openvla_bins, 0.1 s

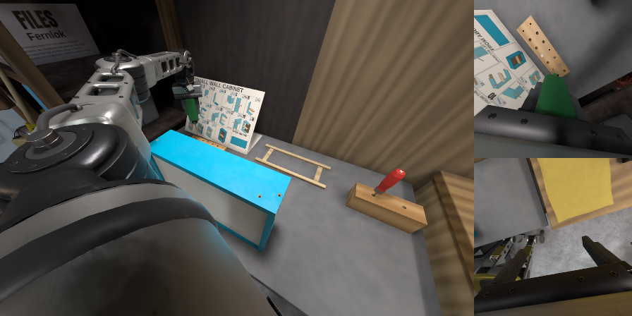R 456 237 50, 1 72 69, 82 39 -42, 110. L -202 -211 717, 0 69 72, -98 13 -13, 42. Base. Head 50 44. Camera 543, 0 -72 -70

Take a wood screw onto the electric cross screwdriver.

128 128 128 128 128 128 254 128 128 129 128 128 128 73 128 128 128 128 128
